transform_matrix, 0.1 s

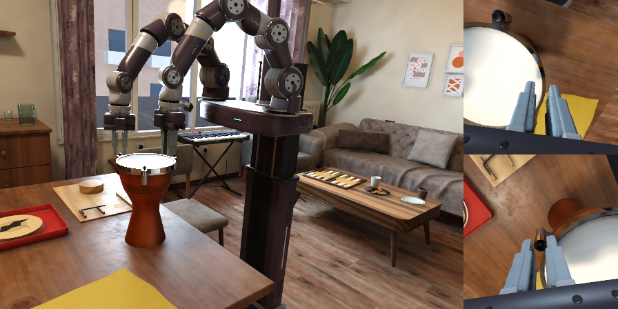R 514 -96 291, 1 1 -100, -92 39 -1, 18. L 430 72 323, 0 -1 -100, -11 99 -1, 18. Base. Camera 945 935 575, -65 -72 -24, -75 65 8
right matrix: -0.394 -0.919 0.012 0.514 -0.919 0.394 0.011 -0.096 -0.015 -0.007 -1.000 0.291; gripper: 0.018
left matrix: -0.994 -0.113 -0.005 0.430 -0.113 0.994 -0.009 0.072 0.006 -0.008 -1.000 0.323; gripper: 0.018
base: 0.000 0.000 0.000

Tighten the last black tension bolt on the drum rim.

right matrix: 0.092 -0.996 0.005 0.515 -0.996 -0.092 0.007 -0.095 -0.007 -0.005 -1.000 0.291
left matrix: -0.844 -0.537 -0.001 0.449 -0.537 0.844 -0.010 0.079 0.007 -0.008 -1.000 0.323
